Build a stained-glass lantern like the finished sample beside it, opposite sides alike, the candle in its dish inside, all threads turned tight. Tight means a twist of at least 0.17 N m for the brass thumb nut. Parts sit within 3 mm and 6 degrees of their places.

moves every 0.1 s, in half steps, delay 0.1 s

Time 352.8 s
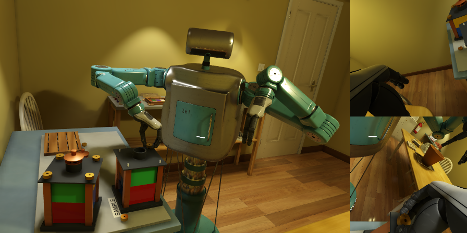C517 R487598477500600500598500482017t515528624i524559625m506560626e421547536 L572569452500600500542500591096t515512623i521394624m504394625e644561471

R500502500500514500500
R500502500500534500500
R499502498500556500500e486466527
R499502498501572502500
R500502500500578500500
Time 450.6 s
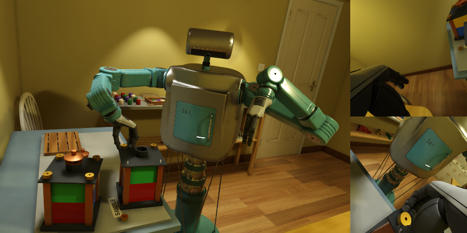C517 R463599470500600500581500559023t515528625i524566625m506565625e434546520 L572569452500600500542500591096t515512623i521394624m504394625e643562470

R500502500500590500500t500500499i500496500m500496500
R498500501500604500500t501504499i500499500m500500499e437490583
R498500501499606498500t502508498i500498499m500499499
R500500500499606498500t502513497i499497499m500497498
R500500500499604498500m500495498e465470573
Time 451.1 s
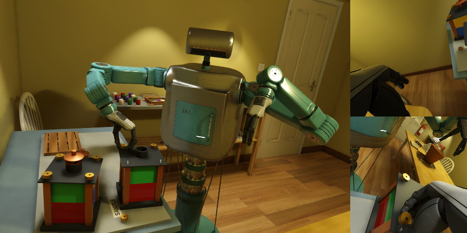C517 R463599470499600500597501477019t514530624i524564625m506564625e420544537 L572569452500600500542500591096t515512623i521394624m504394625e643561470

R502498499499594498500e481452552
R502500499499582498500i499496499
R502500499499574498500
R502500499500572500500t503509498m499496499
R502500499502570499500t503510498e501498504
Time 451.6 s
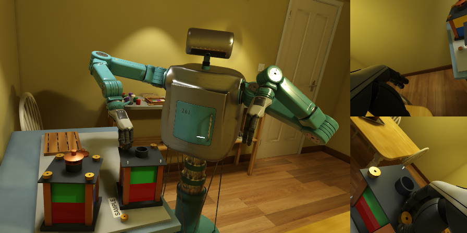C517 R463599470499600500552500415018t514531624i524564625m507563625e415534551 L572569452500600500542500591096t515512623i521394624m504394625e643561470

R502500499502574499500t503511497e496534495
R500500500500588500500e499540483
R500500497498602501500
R500500497498608501500
R500500497498608501500
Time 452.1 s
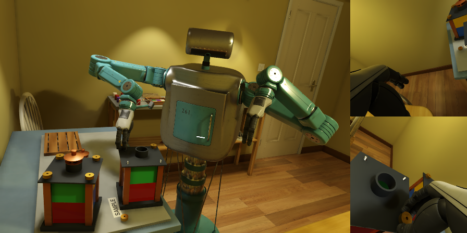C517 R463599471500600501476501403018t514531624i524564625m506563625e416537547 L572569452500600500542500591096t515512623i521394624m504394625e643562470

R500500497500608500500e552492413
R499500498500608500500e559488415
R499500498501608502500e566488420
R499500498501608502500e572472427
R499500498503608500500e582450435
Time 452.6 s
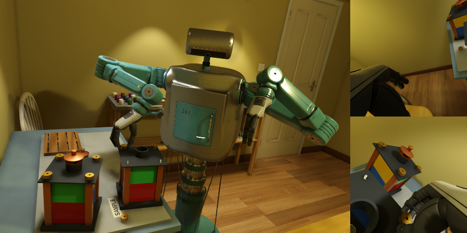C517 R463599470501600499406501465018t514531624i524564625m506563625e430536526 L572569452500600500542500591096t515512623i521394624m504394625e643562470

R499500498503608500500e582450445
R499498498501610502500e568482454
R498498501501600502500
R498500501503560500500
hold
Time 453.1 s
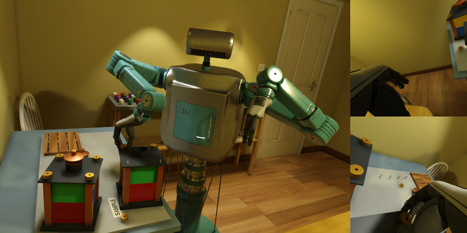C517 R463599470500600499415500553018t514531624i523563625m506563625e447529514 L573569452500600500542500591096t515512623i521394624m504394625e643562470

R501498502502504499500
hold
hold
R498498501502484499500t502507498
R497496500502464499500t501502500i500499500m500499500
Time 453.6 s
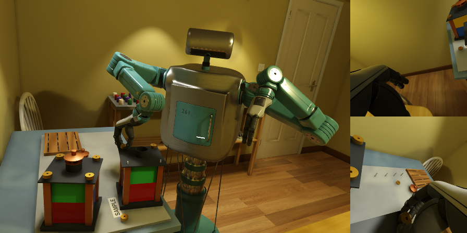C517 R463599470500600500417500555018t514531624i524564625m506563625e447530513 L572569452500600500542500591096t515512623i521394624m504394625e643562470

R497496500500436500500t499500500i500501500m500501500e482472520
R497498500500410500500t499499500i500502500m500502500
R498498501500396500500t499499499i500503500m500503500
R500500503500394500500t499499499
R500500503500394500500e443482560
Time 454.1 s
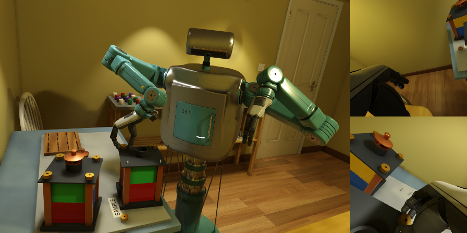C517 R462598470500600500401500485024t515527625i524566625m506565625e441524519 L572569452500600500542500591096t515512623i521394624m504394625e643562470

R500502500500394500500
R500500500502394499500e440494575
R500502500502394499500
R500500500499394498500e445512581
R498500501499398498500
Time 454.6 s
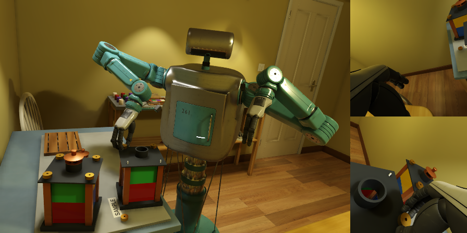C517 R463599470499600501458500409025t514527624i524566625m506566625e425523537 L572569452500600500542500591096t515512623i521394624m504394625e643562470

R498500501499410498500e475504552
R499500498502424499500t501500500e490488532
R499500498502432499500m501500500
R499498498499438498500e492514509
R499500498497440500500e480548511
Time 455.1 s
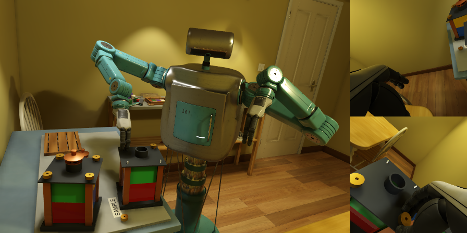C517 R463599470500600501531501405025t515527624i524566625m506566625e419522549 L572569452500600500542500591096t515512623i521394624m504394625e643562470

R499500498500438500500e480570504
R499502498501432502500e485580494 Le500498500
R500500500500420500500e495582481
R501500502500410500500
R501502502500402500500
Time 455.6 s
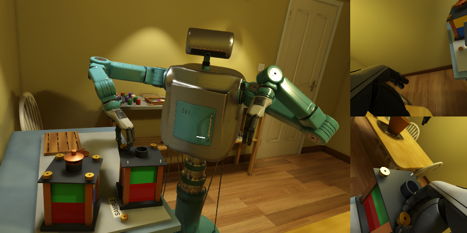C517 R462598470500600500582500443025t515527624i524566625m507566625e415539548 L572569452500600500542500591096t515512623i521394624m504394625e643561470

R500500497500396500500
R502500499500392500500e551514417
R501500502498392501500
R500500500498392501500e569494414
R499500498500400503500
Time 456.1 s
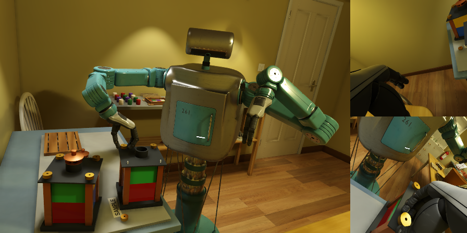C517 R463599470501600500594499534025t515527624i524566625m507566625e426547529 L572569452500600500542500591096t515512623i521394624m504394625e643561470

R499498498500438503500
R500500500500476503500
hold
hold
R500500500501516502500t500502500i500497500m500497500
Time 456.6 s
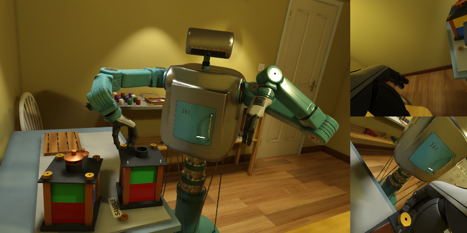C517 R463598470501600500574500567025t515527624i524566625m507566625e436546519 L572569452500600500542500591096t515512623i521394624m504394625e643561470

R500500500501536502500t500504500i500495500m500495500e477494522
R497500500500566500500m500495500
R498500501500592500500t500501500i500500499m500500499
R498500501500604500500t501504499i500498499m500498499e435490582
R499500498500606500500t502508498i499497499m499496498
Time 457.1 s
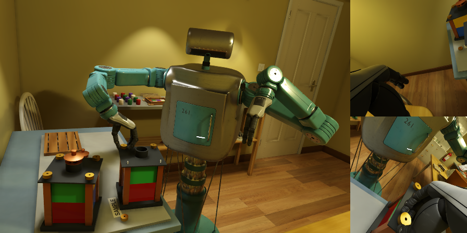C517 R463599470499600500598501519021t515528624i524564625m507564625e427546528 L572569452500600500542500591096t515512623i521394624m504394625e643561470

R499500498499606498500t502509498i499496499
R498500501497604500500t501509498i499495499m500494498e461472579
R500498500497594500500
R500500500499584498500i499494499e491448539
R500500500500576500500
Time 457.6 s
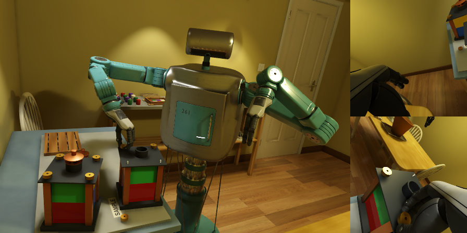C517 R462599470499600500574501433018t515530624i524563625m507562625e415539548 L572569452500600500542500591096t515512623i521394624m504394625e643562470

R500500500502572499500m499496499e502458512
R501500502500572497500e498494507 Le501498502
R500500500500574500500e496520501
R500500500500580500500
R499500498500588500500
